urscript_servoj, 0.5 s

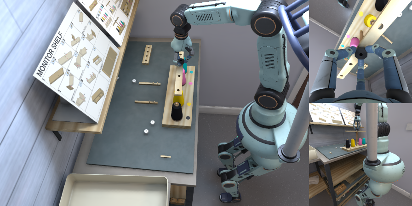R joints 28 3 103 4 68 -29, 368 -185 1147, 0 0 -100, 100 1 0, 26, tips 0 -20 145, 19 11 145, -18 12 145. Torso joints 283. Base. Camera 374 771 2053, 10 -61 -79, -100 -6 -8
servoj([0.4814, 0.0495, 1.7894, 0.0656, 1.1885, -0.5126])
rq_move(208)
set_thumb([0.000, -0.020, 0.145])
set_index([0.019, 0.011, 0.145])
set_middle([-0.018, 0.012, 0.145])
set_torso([0.283])
set_base([0.000, 0.000, 0.0000])

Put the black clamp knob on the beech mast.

servoj([0.4818, 0.0617, 1.7885, 0.0652, 1.1849, 0.5607])
rq_move(234)
set_thumb([0.000, 0.005, 0.131])
set_index([-0.013, -0.006, 0.122])
set_middle([0.012, -0.007, 0.123])
set_base([0.000, 0.000, -0.0001])
